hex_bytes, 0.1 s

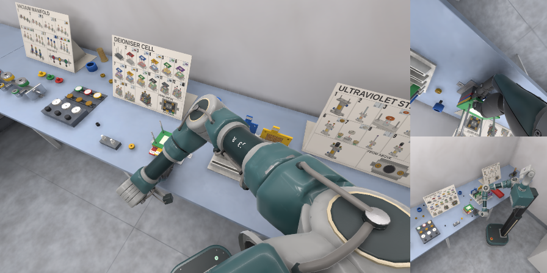R -134 663 357, 38 5 92, -9 100 -1, 1, tips 14 38 125, 24 54 126, 8 55 127, -10 43 56, -22 41 51. Base. Head -27 55. Camera 718, 0 82 57, 100 0 0

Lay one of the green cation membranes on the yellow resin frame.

8037FC7E9800800800F8D7FF7F27FD80280C7FC80180E7FE800800800800800800800800800800800
